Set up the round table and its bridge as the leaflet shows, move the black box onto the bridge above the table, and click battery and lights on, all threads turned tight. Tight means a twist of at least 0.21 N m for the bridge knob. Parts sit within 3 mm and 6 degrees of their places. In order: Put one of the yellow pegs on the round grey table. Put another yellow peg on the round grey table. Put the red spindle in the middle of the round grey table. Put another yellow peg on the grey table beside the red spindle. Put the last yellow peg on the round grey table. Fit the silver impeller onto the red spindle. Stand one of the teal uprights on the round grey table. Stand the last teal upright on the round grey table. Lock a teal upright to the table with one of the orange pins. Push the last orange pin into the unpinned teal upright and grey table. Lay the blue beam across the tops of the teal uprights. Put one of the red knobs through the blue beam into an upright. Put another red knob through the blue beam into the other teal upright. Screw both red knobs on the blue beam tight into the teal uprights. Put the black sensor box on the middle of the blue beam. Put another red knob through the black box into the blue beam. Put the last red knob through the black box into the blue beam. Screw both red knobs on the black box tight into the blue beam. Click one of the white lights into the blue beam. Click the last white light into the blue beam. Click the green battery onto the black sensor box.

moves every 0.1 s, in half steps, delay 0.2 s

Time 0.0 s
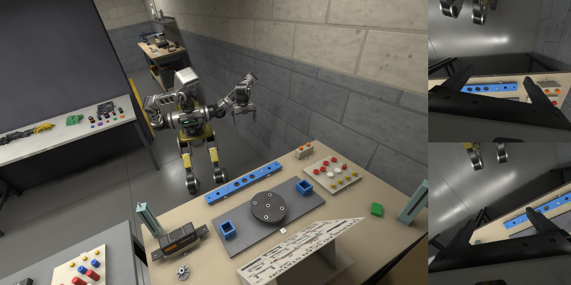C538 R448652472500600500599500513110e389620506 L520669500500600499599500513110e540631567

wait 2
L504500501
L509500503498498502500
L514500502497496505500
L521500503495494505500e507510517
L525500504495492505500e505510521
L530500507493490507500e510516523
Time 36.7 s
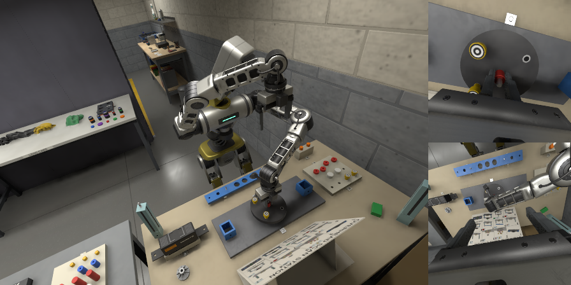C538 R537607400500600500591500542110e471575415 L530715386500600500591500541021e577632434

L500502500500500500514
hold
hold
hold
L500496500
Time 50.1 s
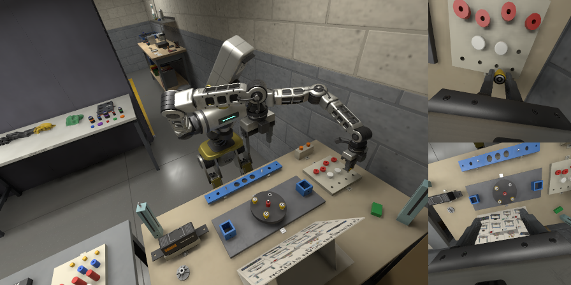C538 R518625387500600499590500543077e450576404 L637709422501600500591499542023e614631486

R419576446e429534473 L373490476e495488481
R421578446e431540472 L375490475e493488471
R421578446e430556467 L375488475e490488459
R419578446 L375488475e486490452
R419576446500502500500e433566476 L375490475e481488442
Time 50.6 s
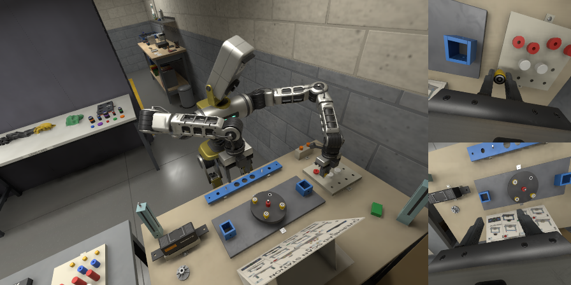C538 R497646372500600500590500543072e430584396 L603706415501600500591499542023e614627483

R419576446500502502497e436566482 L375490475e473488433
R419578446e439570487 L374488473e468490428
R419576446e444566495 L374488473e460492423
R419576446e449562500 L375490475e451492421
R421576446e456562503 L375490475e447492421
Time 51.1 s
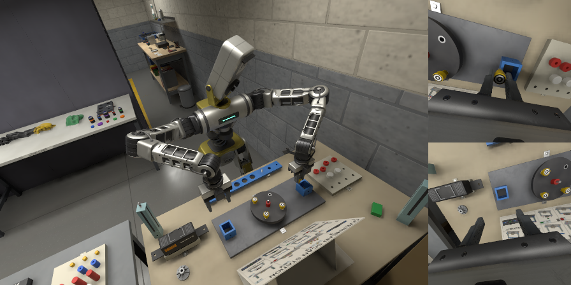C538 R475667358500600500591500542069e412602390 L569703408501600500591499542023e608623467

R420578444e464554504 L377492475e437496423
R418578444e472542504 L385496478e435498431
R419576446e476548504 L425520486
R421576446 L468542493
R421578446 L496534499
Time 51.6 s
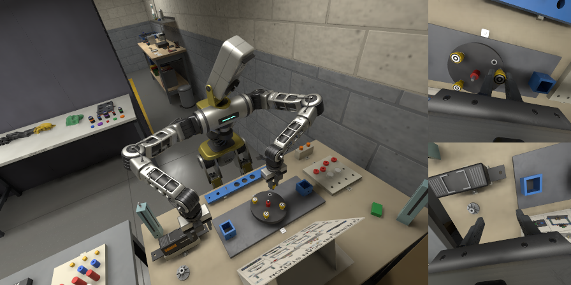C538 R453688343500600500591500542069e401617390 L537701402501600500591499541023e592622445

R421578446 L500512500
R423578447
R432578452
R459570470 L502500500
R486558490
